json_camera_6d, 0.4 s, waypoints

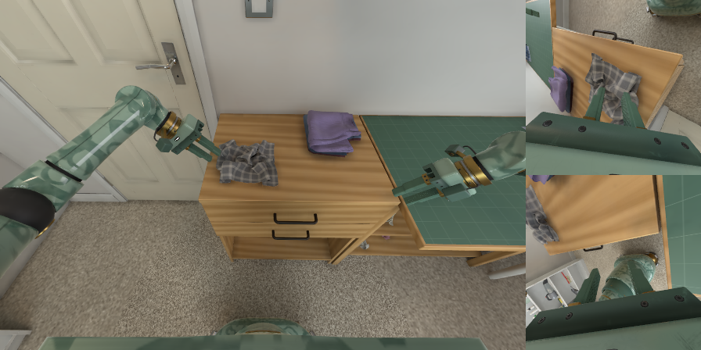R 372 55 514, -57 45 68, 81 42 40, 50. L -150 -61 577, 64 47 60, -76 39 51, 30. Base. Head 0 52. Camera 1325, 0 -62 -78
{"right": {"position": [0.372, 0.055, 0.514], "rotation": [0.108, -0.784, 0.611, 0.814, 0.423, 0.399], "gripper": 0.050}, "left": {"position": [-0.150, -0.061, 0.577], "rotation": [-0.007, 0.791, -0.612, -0.765, 0.390, 0.513], "gripper": 0.030}, "base": [0.000, 0.000, 0.000], "head": [0.002, 0.901]}

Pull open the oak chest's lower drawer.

{"right": {"position": [0.372, 0.055, 0.514], "rotation": [0.108, -0.784, 0.611, 0.814, 0.423, 0.399], "gripper": 0.050}, "left": {"position": [-0.149, -0.061, 0.577], "rotation": [-0.007, 0.791, -0.612, -0.765, 0.390, 0.513], "gripper": 0.030}, "base": [-0.046, 0.066, -0.001], "head": [0.002, 0.902]}
